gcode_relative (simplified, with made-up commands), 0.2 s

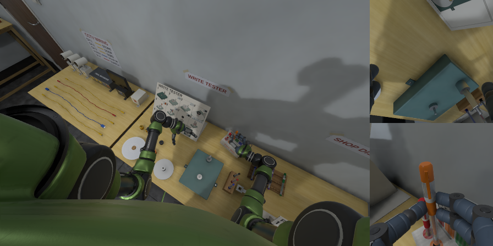R 535 -194 164, 85 43 -30, 45 -89 -1, 8, tips 0 -13 145, 12 12 146, -12 12 147. L 441 113 145, -15 -40 -90, 39 -86 31, 126, tips 0 75 145, 12 -74 147, -12 -74 147. Base. Camera 97 17 977, 48 13 -87, 26 -97 0

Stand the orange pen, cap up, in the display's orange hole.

T1 G91 G1 X-0.2 Y0.3 Z-2.3 A0.0 B0.0 C0.0 S0.0
